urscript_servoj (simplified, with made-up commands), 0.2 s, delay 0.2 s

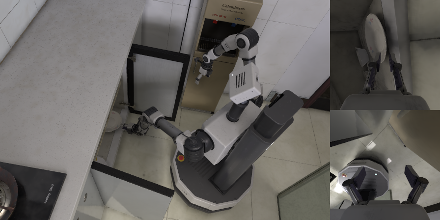R joints 155 -1 126 0 -29 0, 437 -247 540, -1 0 -100, 0 -100 0, 96. L joints 73 -4 62 26 46 -97, 678 268 123, 78 26 -57, -54 -18 -82, 22. Torso joints 179. Camera -174 810 1832, 37 -44 -82, -66 -74 10
right: servoj([2.7048, -0.0089, 2.1988, 0.0079, -0.5073, 0.0014])
right: rq_move(0)
left: servoj([1.2738, -0.0654, 1.0869, 0.4569, 0.8011, -1.6904])
left: rq_move(196)
set_torso([0.179])

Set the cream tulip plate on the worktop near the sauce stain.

right: servoj([2.7040, -0.0089, 2.1992, 0.0078, -0.5060, 0.0016])
left: servoj([1.1356, -0.0373, 0.7413, 0.5470, 0.6139, -1.8324])
